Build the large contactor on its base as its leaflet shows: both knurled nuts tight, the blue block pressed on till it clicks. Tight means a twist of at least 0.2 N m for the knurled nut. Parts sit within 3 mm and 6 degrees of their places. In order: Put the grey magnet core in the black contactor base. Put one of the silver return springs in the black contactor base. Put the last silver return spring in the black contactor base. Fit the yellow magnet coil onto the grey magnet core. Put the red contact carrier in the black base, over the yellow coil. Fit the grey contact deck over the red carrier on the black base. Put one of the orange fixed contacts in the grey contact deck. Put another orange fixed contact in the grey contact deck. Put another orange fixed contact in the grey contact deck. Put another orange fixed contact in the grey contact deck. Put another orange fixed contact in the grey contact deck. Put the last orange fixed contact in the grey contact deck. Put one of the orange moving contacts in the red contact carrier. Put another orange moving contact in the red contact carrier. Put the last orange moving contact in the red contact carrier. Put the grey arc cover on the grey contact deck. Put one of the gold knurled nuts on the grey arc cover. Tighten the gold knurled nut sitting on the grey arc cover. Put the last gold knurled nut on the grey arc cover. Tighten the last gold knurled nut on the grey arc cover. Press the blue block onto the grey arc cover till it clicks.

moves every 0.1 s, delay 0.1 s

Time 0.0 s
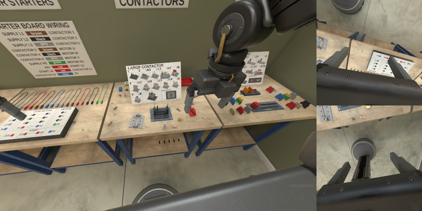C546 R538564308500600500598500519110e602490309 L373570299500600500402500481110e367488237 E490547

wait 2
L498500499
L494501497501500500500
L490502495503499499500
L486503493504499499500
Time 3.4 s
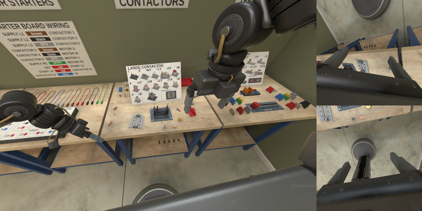C546 R538564308500600500598500519110e602490310 L423626312543590501420538547110e352555267 E490547

L506497506501512513500e519467534
L500496505502510513500e519467527
L496494505502509513500e520466523
L493493505502508513500e520466520
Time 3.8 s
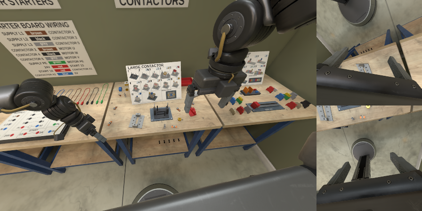C546 R538564308500600500598500519110e602490309 L424624315528596498422524558110e358544277 E490547

L490494505501507512500e520471517
L489493506502505511500e517472512
L489493505502504510500e515475509
L489493504502503509500e514478507
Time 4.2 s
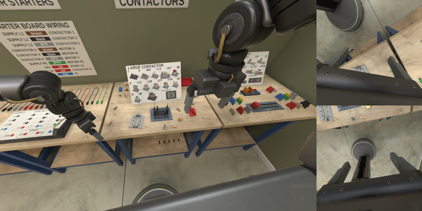C546 R538564308500600500598500519110e602489309 L420622317511599498425510566110e366531283 E490547

L490493503501503508500e512482506
L492495503501502506500e509486504
L494496502501501504500e506490502
hold
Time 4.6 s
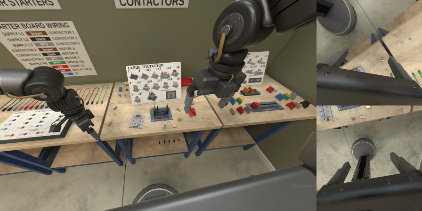C546 R538564308500600500598500519110e602490309 L416619318501600500427501568110e371524286 E490547

L499499500
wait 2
R500499500 L500499500
R500494500e500495500 L500495500e501494501
R500487500e500487500 L500487500e501486501
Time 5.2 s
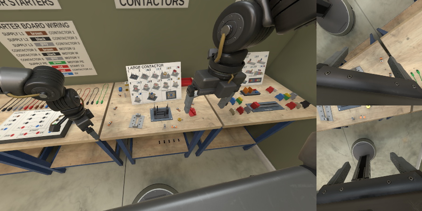C546 R538564308500600500598500519110e602489309 L416619318500600500427500568110e371522286 E490547

R500479499e500479499 L500478500e501479501
R500473499e500476498 L500473500e500475499
R500473499e500476498 L500473500e500475499
R500475500e500477499 L500475499e500477500
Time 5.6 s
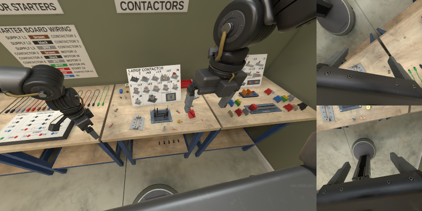C546 R538562308500600500598500519110e602488309 L416617319500600500427500568110e371520286 E490547

R501477500e500477500 L500477500e500478500
R500480500e500479501 L500480500e501479502
R500486500e500481503 L500485500e501482503
hold
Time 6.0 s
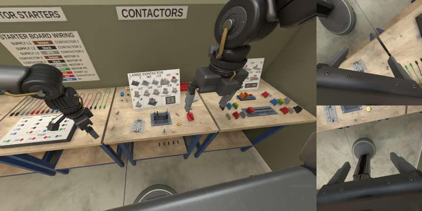C546 R538562308500600500598500519110e602488309 L416618318500600500427500568110e371521286 E490547

hold
R500500500
hold
hold
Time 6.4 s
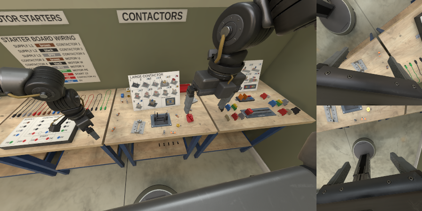C546 R538564308500600500598500519110e602490309 L416619318500600500427500568110e371522286 E490547

hold
B504500502
B515500507
B529500513
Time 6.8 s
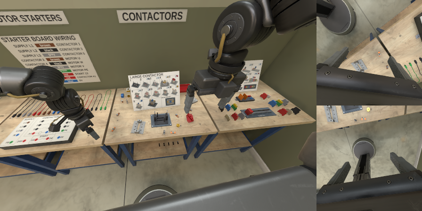C546 R538564308500600500598500519110e602489310 L416619319500600500427500568110e371522286 E490547

B543501520
L498503507499500500500 B553501525
L498503505 B560502528
B562502527
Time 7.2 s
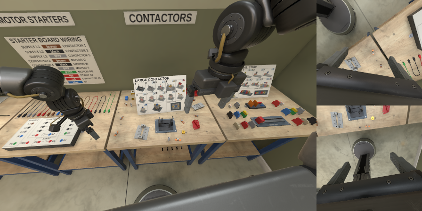C546 R538564309499600501598500519110e601490310 L415618319500600501427500568110e371522287 E490547

B561501527
B556501523
R501499497 B547501522
B534501517
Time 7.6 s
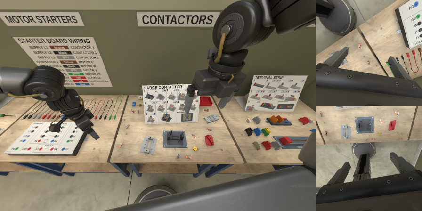C547 R538564308500600500598500519110e602489309 L416619318500600500427500568110e372522286 E490547

B519500509
B506500500
B500500492
B499500482
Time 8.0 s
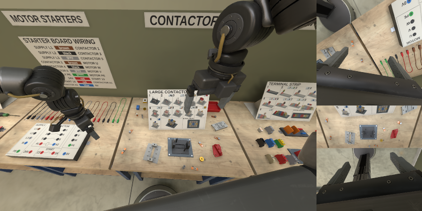C547 R538564308500600499598500518110e603489307 L416619318500600499427501568110e372522284 E490547

B499500471
R501501504 L501501505 B500500462
B501500453
B501500446
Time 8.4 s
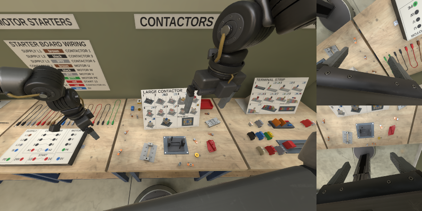C546 R538564308500600500598500519110e604489307 L416619319500600500427500568110e373522289 E490547

L502499498 B500500438
R503499496 B499500432
B499500425
B500500422
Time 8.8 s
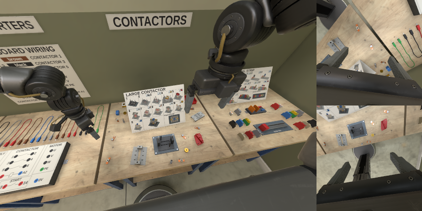C546 R538564308500600500598500518110e602489309 L416619319500600500427500568110e372522286 E490547

L500500502 B501500419
B500500417
B500500417
L501499498 B500500418
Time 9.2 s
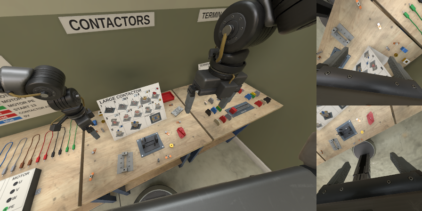C547 R538564308500600500598500519110e602489309 L416619319500600500427500568110e372522286 E490547

B500500418
B500500423
B500500427
B500500433
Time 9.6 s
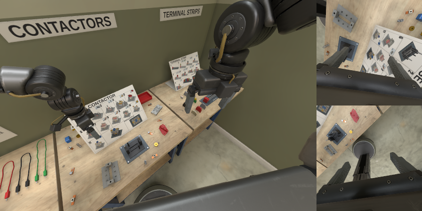C546 R538564308500600500598500519110e604490307 L416619319500600500427500568110e373522290 E490547

B500500439
L499500499 B500500448
R499500499 B500500455
L499500499 B500500463
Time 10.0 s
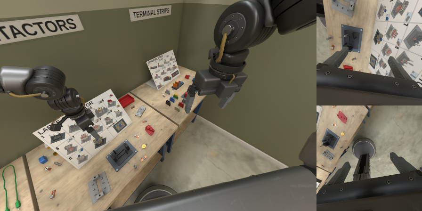C546 R538564308500600500598500519110e602490309 L416619319500600500427500568110e372522286 E490547

L499500499 B500500474
B500500484
R498499500 L498500499
hold
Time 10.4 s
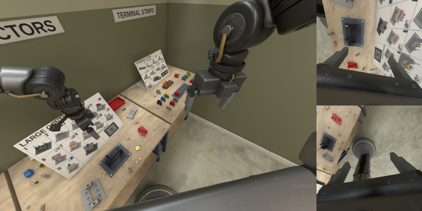C546 R538564308500600500598500519110e602490309 L416619319500600500427500568110e371522286 E490547

R499500500
hold
hold
hold
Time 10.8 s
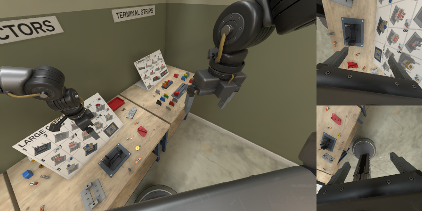C546 R538564308500600500598500519110e602489309 L416619318500600500427500568110e372522286 E490547

E508502
E532508
E565516
E597524
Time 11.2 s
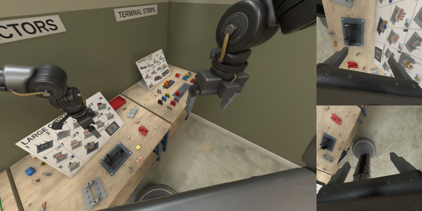C547 R541564307500600500599500515110e604489306 L419619322500600500430500571110e373522291 E492547

E615528
E615528
E594523
E560515
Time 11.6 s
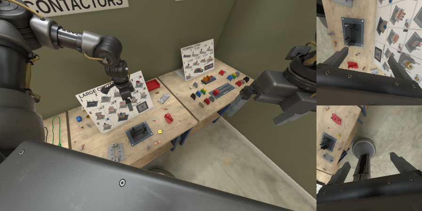C553 R569562285500600500596500472110e627487257 L465617349500600500466500594110e410520340 E517553

hold
hold
hold
hold
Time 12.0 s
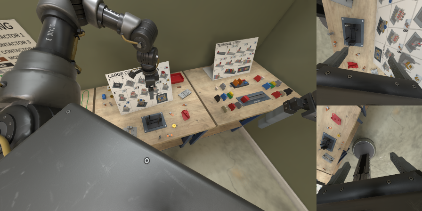C556 R579561271500600500588500453110e629486232 L489616355500600500486500599110e435519357 E529556

hold
hold
R504505502500503500460e500499498 L497492506500507503460
R508512505500507500460e500499498 L493485513500516506460
R513525509500512500460e504506504 L490481520500524508460
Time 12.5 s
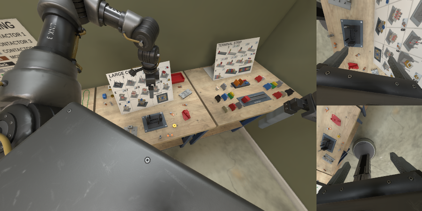C556 R580563272500600500586500449106e629486231 L488613358496600500496500600110e436517357 E529556

R518537512500515500460e506511509 L488483524501530511500
R520545513500517500460e510519515 L488484528503533512460
R520547514500517500460e513526519 L488486530504533512460
R520549513500517500467e515532520 L488487530505533511470
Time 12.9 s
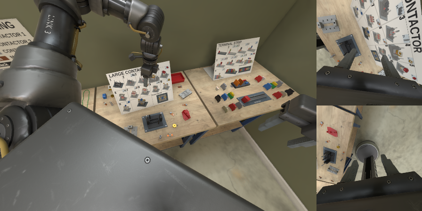C556 R587577276500600500574500433056e631491235 L484607367484599506534500594066e440511355 E529556

R519548513501517500500e515534519 L488487530506533510500
R518548512501517500500e514535517 L488487530508533509500
R518548512501517499500e512536517 L488487531509533508500
R519549513500517499500e511537515 L489490530510533507500
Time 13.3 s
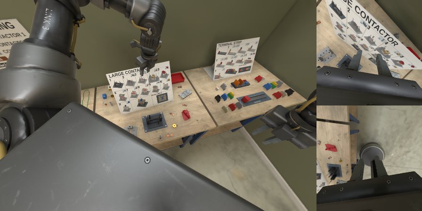C556 R595600282500600500554500416030e638508245 L478601381478594527577500564040e442505353 E529556

R519549514500517500500e510537513 L491491529510531506500
R519549514501517500500e510539510 L494496523508525505500
R519549513501517500500e510542508 L496500516506517503500
R519549512501516500500 L498502508503509501500
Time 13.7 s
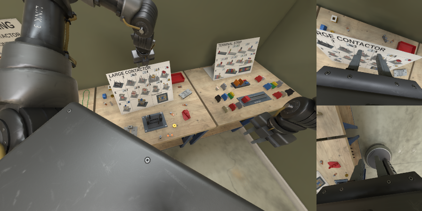C556 R602618287500600500535500406030e641520249 L475599390484589543594501534040e438504352 E529556

R518546511501515500500
R513538508501511499500
R508527506500507499500
R503514503500504500500
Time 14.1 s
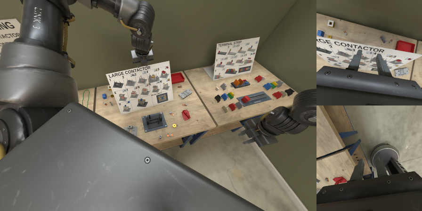C556 R608636291500600500517500401030e643535252 L475599391485588545596500530040e435505352 E529556

R500504501
hold
hold
hold
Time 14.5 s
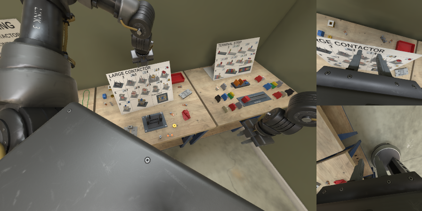C556 R609638292500600500514500401030e644538253 L475599391486588545595500530040e436505352 E529556

R501491500
R500480500
R499471500
R499470500
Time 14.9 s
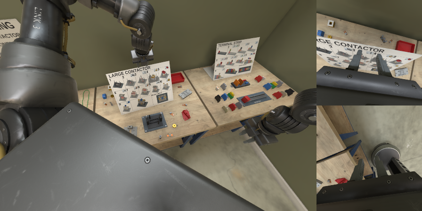C556 R609633292500600500514500401030e644535251 L475600391485588545595500530040e435505352 E529556

R500478500
R500490500
hold
hold
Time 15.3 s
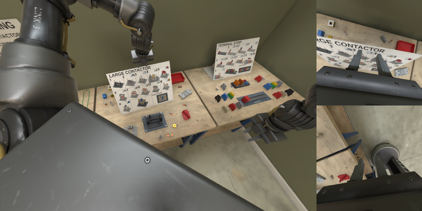C556 R609625292500600500514500401030e644529250 L475599391485588545595500530040e436505352 E529556

hold
hold
hold
hold
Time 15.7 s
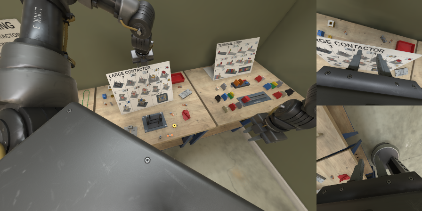C556 R609625292500600500514500401030e644530250 L475599391485588545595500530040e436505352 E529556

B500500497
B500500489
B500500476
R501500498 L502499499 B500500463
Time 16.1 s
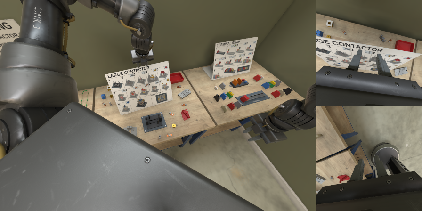C556 R609625292500600500514500401030e644530251 L475600391486588545595500530040e435505351 E529556

B500500452
B500500443
R501500499 L502499500 B500500434
L501500500500501500500 B500500428
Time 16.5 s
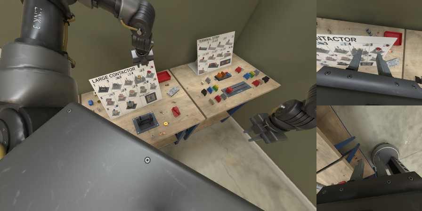C556 R609625292500600500514500401030e644530249 L475599391485588545595500530040e436505352 E529556

B500500423
R500500499 L500500499 B500500420
L501499499 B500500421
B500500423
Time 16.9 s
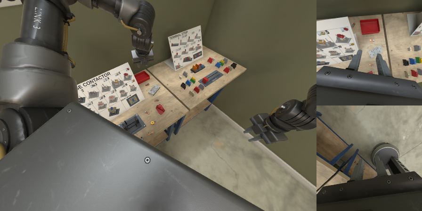C556 R609625291500600500514500401030e643530254 L476600391486588545596500529040e432505350 E529556

B500500426
R499499500 B500500432
B500500439
B500500448
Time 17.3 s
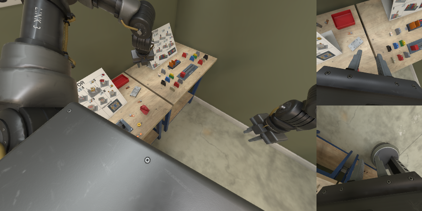C556 R609625291500600500514500401030e643530253 L476599391486588545596500529040e433505351 E529556

L498500500 B500500458
B500500471
R499499501 L498500500 B500500483
R498499502 L497500500
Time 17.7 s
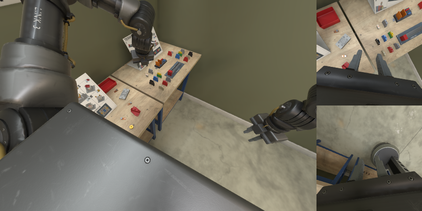C556 R609625292499600500514500401030e643530250 L475599392486588546596501529040e434505352 E529556

hold
hold
hold
L501500500501499500500
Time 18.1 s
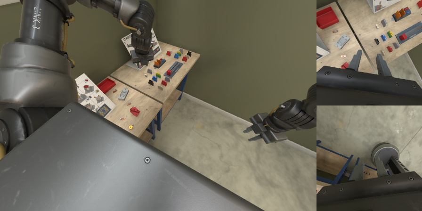C556 R609625292500600500514500401030e644529249 L475599391486588545596500529040e436505352 E529556

hold
L500500499500500500500
R499500500
L499500500
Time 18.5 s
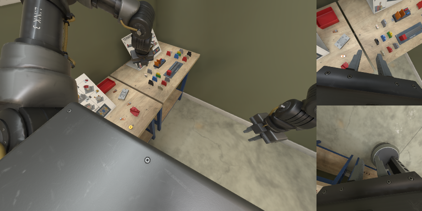C556 R609625292500600500514500401030e644530250 L475599391486588546596500529040e435505352 E529556

hold
hold
R500504500e500504500 L501504499e500504500
R500512500e500512500 L500511499e500512500
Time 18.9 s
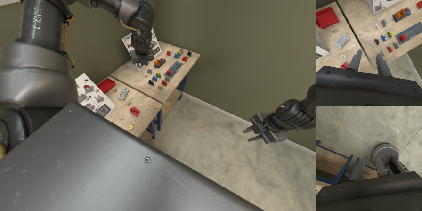C556 R609625292500600500514500401030e644529250 L475599391486588546596500529040e435505352 E529556

R500520500e500520500 L500520500e500519500
R500524500e500523500 L500524501e500523501
R500524500e500523500 L500524501e501523501
R500520500e500520499 L500520500e500520500
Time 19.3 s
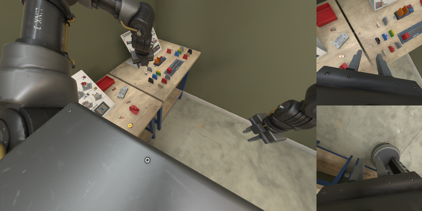C556 R609626292500600500514500401030e644530250 L475601391486588546596500529040e436506352 E529556

R500511500e500513499 L500511499e499513498
hold
hold
hold
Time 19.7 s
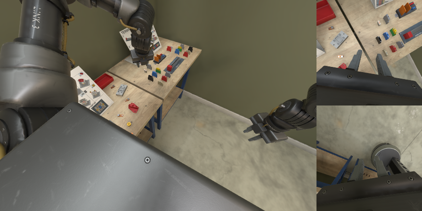C556 R609625292500600500514500401030e644529250 L475599391486588546596500529040e435505352 E529556

hold
hold
E503499
E521495
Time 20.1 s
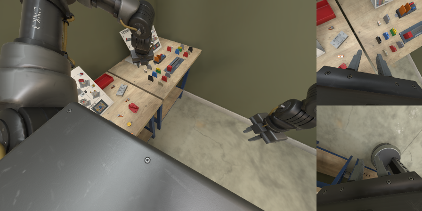C556 R609625292500600500514500401030e644529249 L475599391486588546596500529040e435505352 E529556

E549489
E575484
E583482
E568485
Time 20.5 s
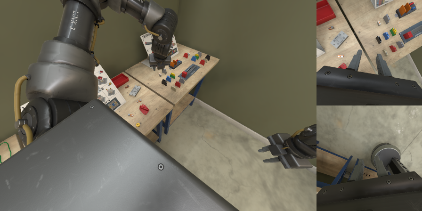C553 R618626268500600500494500400030e644530220 L507600393495588548600500510040e460506362 E540554

hold
hold
hold
hold
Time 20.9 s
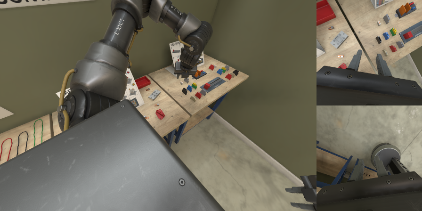C551 R623627246500600500476500403030e640531193 L537601388504588548600500491040e485506366 E551551

hold
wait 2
L499491500500500500494
L496483502499499500500
L484486508496494499500
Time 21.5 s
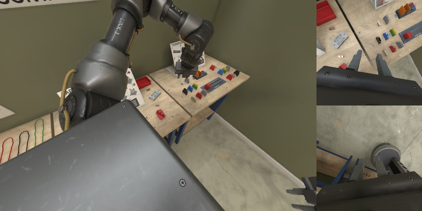C551 R623627245500600500475500403030e639531193 L537597388504588547600500491034e484505366 E551551

L469495515493488497500
L456504523491483496500
R499499501 L451509528489481495500e449514512
L450512530489480493500e444524513
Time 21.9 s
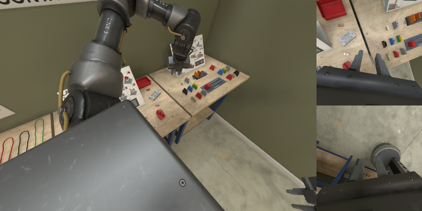C551 R623627245500600500475500403030e639531193 L524597395500592539600496509034e472506369 E551551

L451512529489479492500e442530511
L451512529490479492500
L452512531491479491500
L454514532492479491500
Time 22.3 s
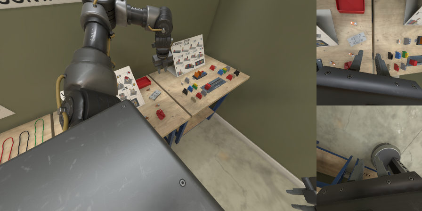C551 R623627245500600500475500403030e639531193 L504602407502597524591488539034e449517373 E551551

L455515532492479491500e464529499
L455516533492478493500e473527499
L454516533492478494500e482521499
L453516533492478496500e493516501
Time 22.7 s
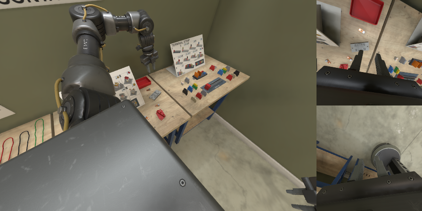C551 R623627245500600500475500403030e640531193 L485609420508599514573484566034e434529372 E551551

L453516531492479498500e500514502
L452517527492479500500
L450518523493479501500
L448520516495480503500
